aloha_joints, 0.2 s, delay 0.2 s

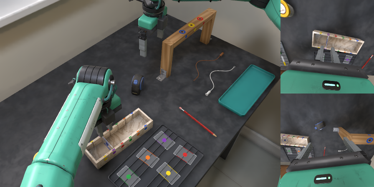R joints 97 49 -88 93 -85 97 -136, 625 -300 214, 0 0 -100, 0 -100 0, 110. L joints 92 19 -95 89 -88 86 -127, 606 25 116, -1 1 -100, -28 -96 0, 24. Torso joints 564. Camera 288 342 776, 34 -57 -75, -86 -51 0
[1.610, 0.336, -1.667, 1.550, -1.528, 1.496, -2.218, 0.22, 1.690, 0.862, -1.530, 1.628, -1.487, 1.696, -2.370, 1.00, 0.564]

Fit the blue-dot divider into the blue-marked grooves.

[1.583, 0.332, -1.679, 1.547, -1.554, 1.467, -2.233, 0.22, 1.690, 0.862, -1.530, 1.628, -1.487, 1.696, -2.370, 1.00, 0.564]
